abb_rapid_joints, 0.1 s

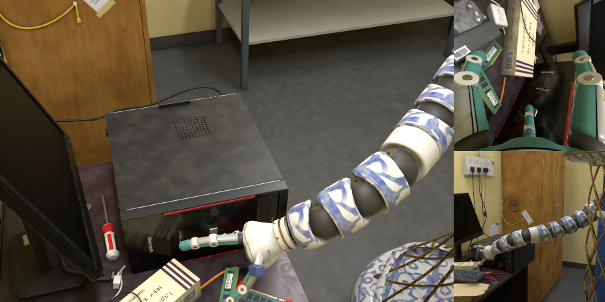R joints -91 18 7 6 -50 -17 126, 476 650 115, 75 42 -51, 66 -51 55, 142, tips 0 -82 146, 71 41 147, -71 41 147. Torso joints 640. Camera 133 1188 938, 38 -66 -65, -87 -49 0
MoveAbsJ [-91.2,18.0,6.9,6.4,-49.6,-16.6,126.5], vmax, fine, tool0;
g_MoveTo 142.1;
Set_thumb [0.0,-82.5,146.2];
Set_index [71.5,41.4,146.9];
Set_middle [-71.2,41.1,146.8];
Set_torso [640.3];

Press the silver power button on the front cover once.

MoveAbsJ [-90.1,16.8,7.1,8.0,-46.5,-17.1,122.7], vmax, fine, tool0;
Set_thumb [0.0,-82.4,146.2];
Set_index [71.4,41.4,147.0];
